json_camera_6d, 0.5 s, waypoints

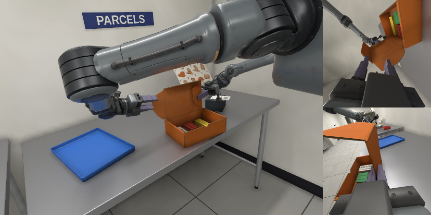R 200 -58 1023, -78 49 -39, -54 -22 81, 8. L -42 -21 831, 82 -12 55, -36 65 67, 47. Base. Camera 490, -9 -93 -36
{"right": {"position": [0.200, -0.058, 1.023], "rotation": [-0.308, -0.846, -0.436, -0.538, -0.223, 0.813], "gripper": 0.008}, "left": {"position": [-0.042, -0.021, 0.831], "rotation": [0.441, 0.752, -0.490, -0.355, 0.647, 0.675], "gripper": 0.047}, "base": [0.000, 0.000, 0.000]}

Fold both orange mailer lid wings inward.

{"right": {"position": [0.201, -0.059, 1.024], "rotation": [-0.307, -0.847, -0.434, -0.538, -0.222, 0.813], "gripper": 0.000}, "left": {"position": [-0.099, 0.012, 0.890], "rotation": [0.104, 0.995, 0.004, -0.749, 0.076, 0.658], "gripper": 0.094}, "base": [0.000, 0.000, 0.000]}
